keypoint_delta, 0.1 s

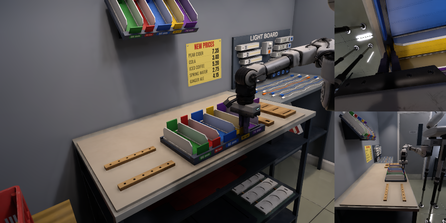R 283 426 832, -1 100 0, -57 -1 82, 8. Base. Camera 484, -3 36 93, 100 9 0

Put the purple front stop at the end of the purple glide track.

R500496500503500496498500504
